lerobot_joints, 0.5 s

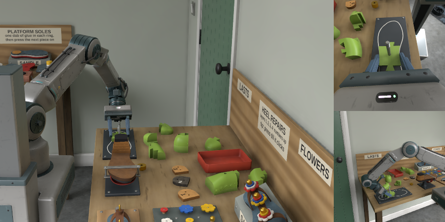R joints 25 60 7 73 -26 91 -19, 486 -251 29, -73 -12 -68, -17 99 1, 57. Torso joints 486. Base. Camera -1253 -422 709, 95 -1 -32, 0 -100 2
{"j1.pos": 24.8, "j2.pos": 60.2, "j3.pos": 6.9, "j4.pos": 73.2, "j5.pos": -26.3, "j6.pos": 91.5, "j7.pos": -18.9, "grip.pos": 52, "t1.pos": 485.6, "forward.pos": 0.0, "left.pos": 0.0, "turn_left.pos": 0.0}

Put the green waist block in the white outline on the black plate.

{"j1.pos": 24.8, "j2.pos": 60.4, "j3.pos": 6.9, "j4.pos": 73.4, "j5.pos": -26.2, "j6.pos": 91.2, "j7.pos": -18.8, "grip.pos": 61, "t1.pos": 485.5, "forward.pos": 0.0, "left.pos": 0.0, "turn_left.pos": 0.0}
